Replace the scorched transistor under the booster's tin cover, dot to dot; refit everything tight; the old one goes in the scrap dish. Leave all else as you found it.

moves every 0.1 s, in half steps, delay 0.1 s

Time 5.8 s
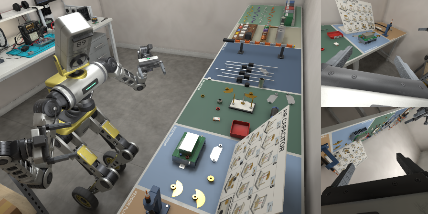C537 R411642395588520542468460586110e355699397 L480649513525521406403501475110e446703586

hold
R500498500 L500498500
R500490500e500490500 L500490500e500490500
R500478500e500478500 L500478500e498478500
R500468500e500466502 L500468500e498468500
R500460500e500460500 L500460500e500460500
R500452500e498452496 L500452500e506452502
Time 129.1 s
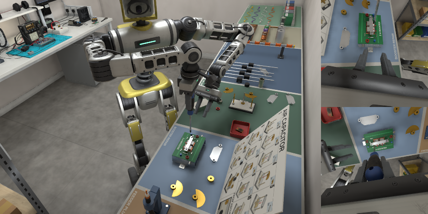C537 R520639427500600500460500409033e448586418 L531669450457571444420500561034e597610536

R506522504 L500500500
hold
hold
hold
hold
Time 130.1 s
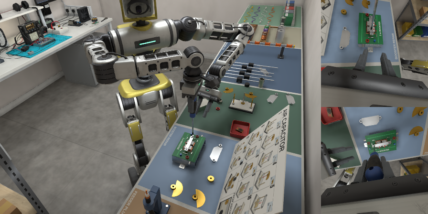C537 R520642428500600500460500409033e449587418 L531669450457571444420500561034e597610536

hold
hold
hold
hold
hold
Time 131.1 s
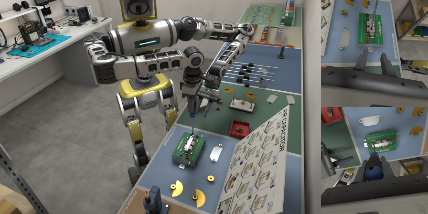C537 R520642428500600500460500409033e449587418 L531669450457571444420500561034e597610536

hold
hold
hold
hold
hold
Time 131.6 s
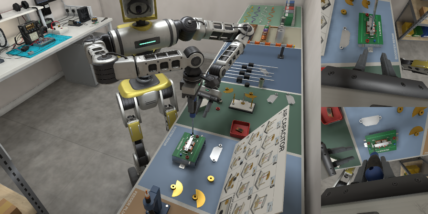C537 R520642428500600500460500409033e449587418 L531669450457571444420500561034e597610536

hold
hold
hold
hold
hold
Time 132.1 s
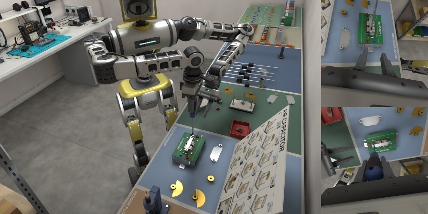C537 R520642428500600500460500409033e449587418 L531669450457571444420500561034e597610536

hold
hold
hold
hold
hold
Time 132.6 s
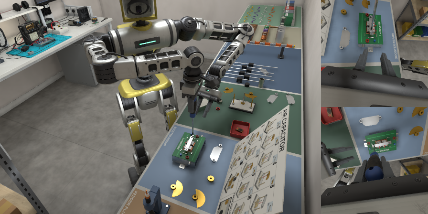C537 R520642428500600500460500409033e449587418 L531669450457571444420500561034e597610536

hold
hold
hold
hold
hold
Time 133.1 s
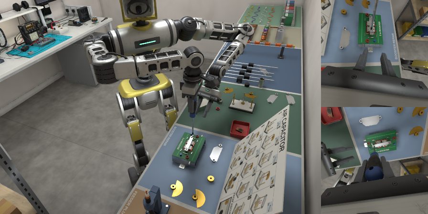C537 R520642428500600500460500409033e449587418 L531669450457571444420500561034e597610536

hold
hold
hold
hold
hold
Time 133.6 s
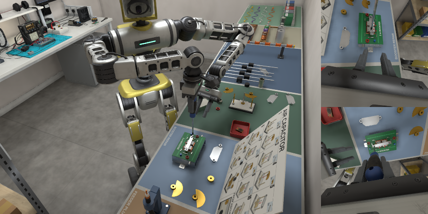C537 R520642428500600500460500409033e449587418 L531669450457571444420500561034e597610536

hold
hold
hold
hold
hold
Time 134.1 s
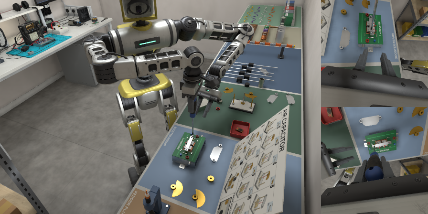C537 R520642428500600500460500409033e449587418 L531669450457571444420500561034e597610536

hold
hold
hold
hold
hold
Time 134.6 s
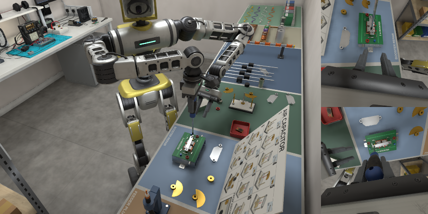C537 R520642428500600500460500409033e449587418 L531669450457571444420500561034e597610536

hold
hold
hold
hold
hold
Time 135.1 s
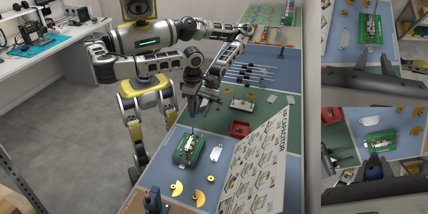C537 R520642428500600500460500409033e449587418 L531669450457571444420500561034e597610536

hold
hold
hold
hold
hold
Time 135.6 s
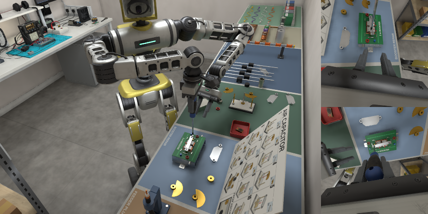C537 R520642428500600500460500409033e449587418 L531669450457571444420500561034e597610536

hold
R487490491 L495498488500496500500
R472480480 L488494471500492500500
R455468466 L478494452500486500500
R445460461 L471494437498482502500
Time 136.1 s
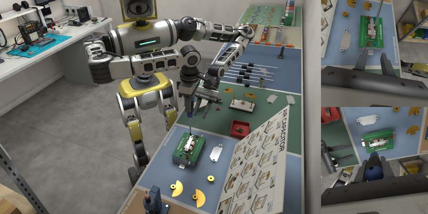C537 R515638424500600500460500408033e443585416 L529668444461571441417500556034e596614530

R445462465 L467498433498480502500e484548428
R452468472 L471502439498482500500e481540432
R466476479 L478502454498488500500e482532450
R479484488 L484502471498494500500
R490492495 L493502485
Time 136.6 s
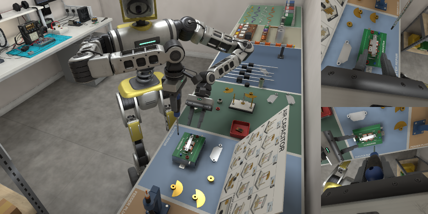C537 R504630417500600500460500409033e433583414 L522669430468570436410500545034e592624516

L498500496500498500500
hold
hold
hold
hold
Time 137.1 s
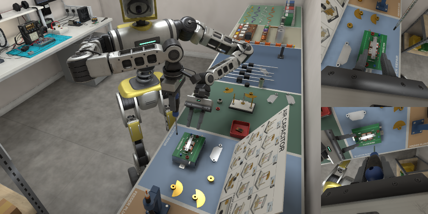C537 R503630416500600500460500409033e431582414 L522669429469569435410500543034e591625514

hold
hold
hold
hold
hold
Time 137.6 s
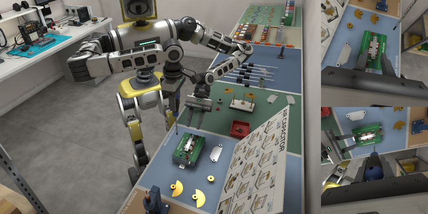C537 R503630416500600500460500409033e431582414 L522669429469569435410500544034e591625514

hold
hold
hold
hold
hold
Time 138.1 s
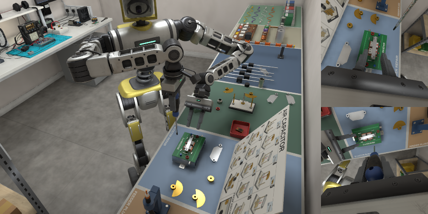C537 R503630416500600500460500409033e431582414 L522669429469569435410500544034e591625514

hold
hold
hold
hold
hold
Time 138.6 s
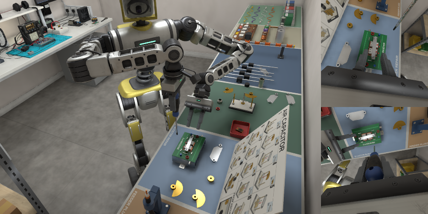C537 R503630416500600500460500409033e431582414 L522669429469569435410500544034e591625514

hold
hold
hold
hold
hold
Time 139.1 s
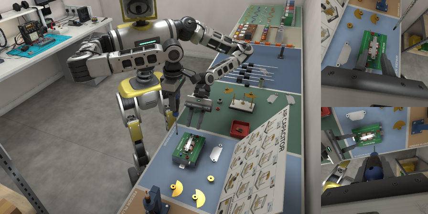C537 R503630416500600500460500409033e431582414 L522669429469569435410500544034e591625514

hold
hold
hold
L493514487
L486528473
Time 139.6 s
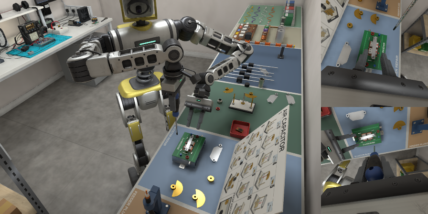C537 R503630416500600500460500409033e431582414 L522669429469569435410500543034e591625514

L484534469
L486534471
L488530473
L488524477
L490520479
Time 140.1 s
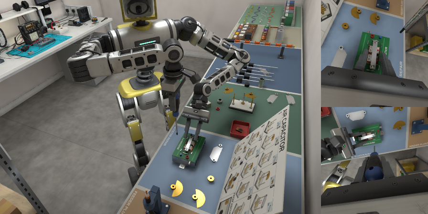C537 R503630416500600500460500409033e431582414 L517678421469569435410500544034e586631507

L491518481
L495512490
L498504498500500500466
hold
hold
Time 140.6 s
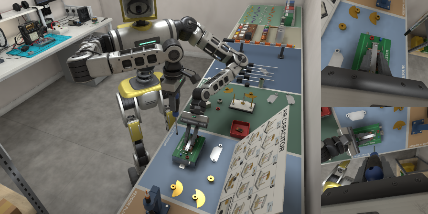C537 R503630416500600500460500409033e431582414 L516681418469570435410500544013e584634504

hold
hold
hold
hold
L502498498500502500500
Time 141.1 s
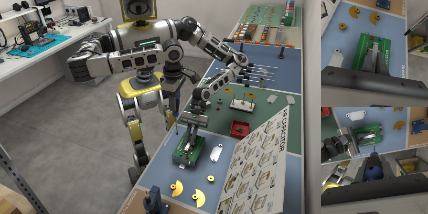C537 R503630416500600500460500409033e431582414 L516681418469570435410500544013e584634504

L502498498500506500500
L502500498500508500500
L502500498500506500500
hold
L500500502
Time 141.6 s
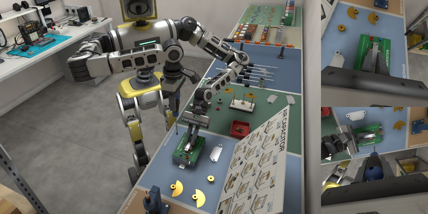C537 R503630416500600500460500409033e431582414 L516681417466569437412500548013e585632504

L500500504500496500500
L500500504500494500500
L500500502500492500500
L498500502500492500500
L498500502500492500500
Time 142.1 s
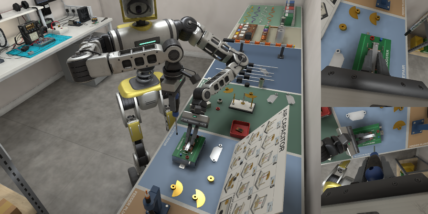C537 R503630416500600500460500409033e431582414 L516681418469569435410500543013e583634505

hold
L498500500500498500500
L498500498e501494492
L500500498500502500500e503492492
L502498496500504500500
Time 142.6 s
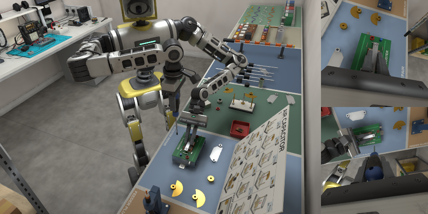C537 R503630416500600500460500409033e431582414 L516681418471569434409500541013e583635504

L500500498500506500500
L500500498500508500500
L502500498500508500500
L502500500500508500500
L502500500
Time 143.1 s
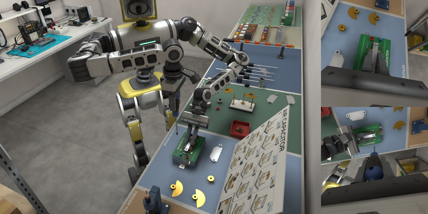C537 R503630416500600500460500409033e431582414 L516681417467569436411500547013e584633503

L502500502500502500500
L500500502500498500500
L498500502500494500500
L498500502500494500500
L498500500500496500521
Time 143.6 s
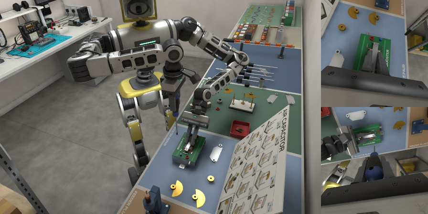C537 R503630416500600500460500409033e431582414 L516681418467569436411500545013e584633504

hold
hold
hold
hold
hold
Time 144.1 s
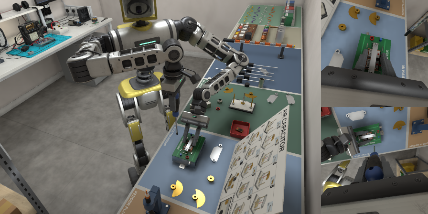C537 R503630416500600500460500409033e431582414 L516681417468569435410500544034e584633504

hold
hold
hold
hold
hold
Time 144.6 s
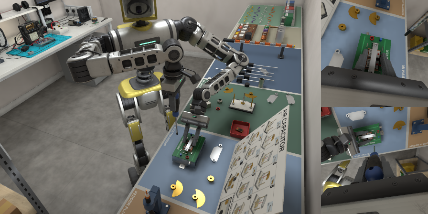C537 R503630416500600500460500409033e431582414 L516681417468569435410500544034e584633504

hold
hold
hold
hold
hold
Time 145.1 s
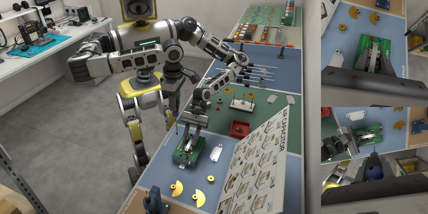C537 R503630416500600500460500409033e431582414 L516681417468569435410500544034e584633504

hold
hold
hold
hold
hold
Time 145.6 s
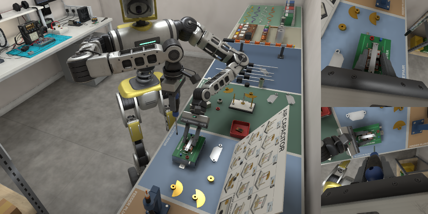C537 R503630416500600500460500409033e431582414 L516681417468569435410500544034e584633504

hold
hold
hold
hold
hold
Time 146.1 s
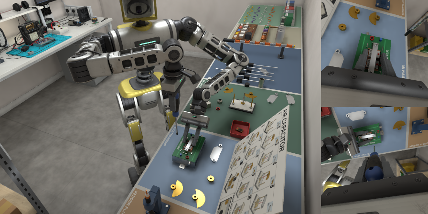C537 R503630416500600500460500409033e431582414 L516681417468569435410500544034e584633504

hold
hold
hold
L500500500500500500466
hold
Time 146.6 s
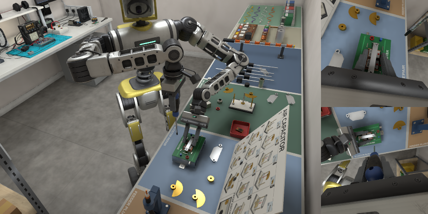C537 R503630416500600500460500409033e431582414 L516681417468569435410500544025e584633504

hold
hold
hold
hold
hold
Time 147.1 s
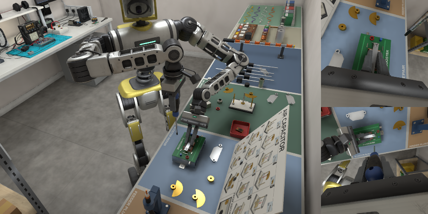C537 R503630416500600500460500409033e431582414 L516681417468569435410500544013e584633504

hold
L500498500504500498500
L500496500506500497500
L500494500508500495500
L500494500510500495500
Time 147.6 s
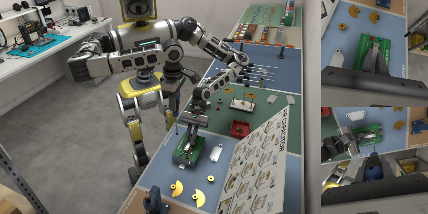C537 R503630416500600500460500409033e431582414 L516680417469572438410500544013e584633502

L500496500510500495500
hold
hold
L500500502500496500500
L500500502498494502500
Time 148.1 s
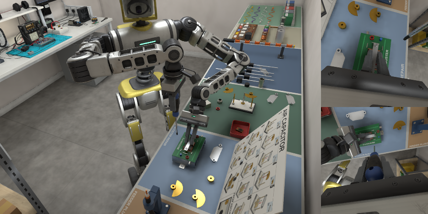C537 R503630416500600500460500409033e431582414 L516680417472576442410500543013e583631499

hold
L500500500
L500500500500502500500
L502500498498506500500
L502500498498506502500
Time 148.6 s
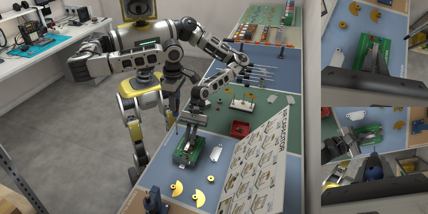C537 R503630416500600500460500409033e431582414 L516680417472575441410500543013e583632500

L502500500498504502500
hold
L500500502
L500500502498498500500
L500500504498496502500
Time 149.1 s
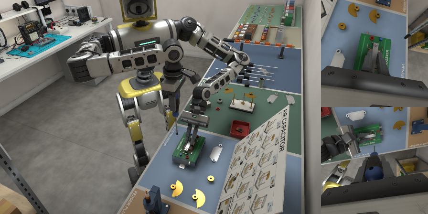C537 R503630416500600500460500409033e431582414 L516680417470574440411500545013e584631501

L500500504498496502500
L500500502500496500500
L498500502500496500500
hold
L500500500500502500500
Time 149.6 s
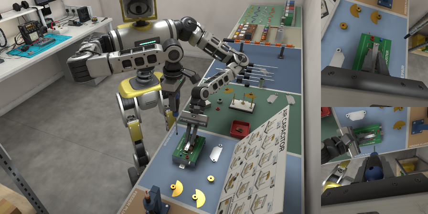C537 R503630416500600500460500409033e431582414 L516680417471573438409500542013e583633502

L500500500498504502500
L502502500
L500502500498502502500
L502504500496500502500
L500506502494500502521
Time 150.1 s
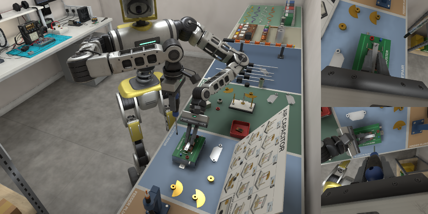C537 R503630416500600500460500409033e431582414 L516680417469571436410500544013e584633503

L500504502496500502500
hold
hold
hold
hold
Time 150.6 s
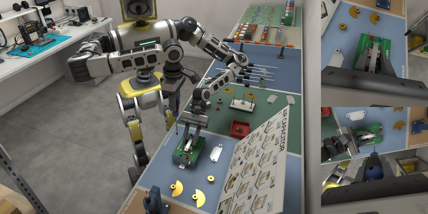C537 R503630416500600500460500409033e431582414 L516681418469569435410500544034e584634504

hold
hold
hold
hold
hold
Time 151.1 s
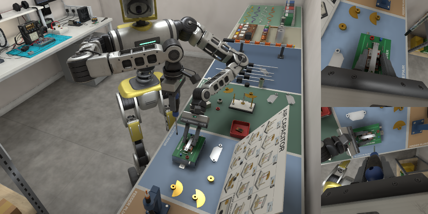C537 R503630416500600500460500409033e431582414 L516681418469569435410500544034e584634504

hold
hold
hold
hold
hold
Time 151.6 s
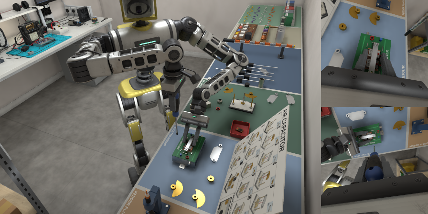C537 R503630416500600500460500409033e431582414 L516681418469569435410500544034e584634504

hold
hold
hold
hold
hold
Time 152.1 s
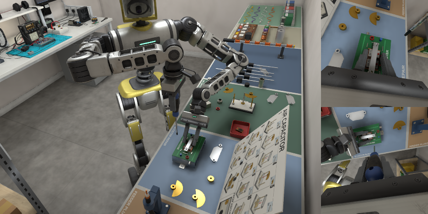C537 R503630416500600500460500409033e431582414 L516681418469569435410500544034e584634504

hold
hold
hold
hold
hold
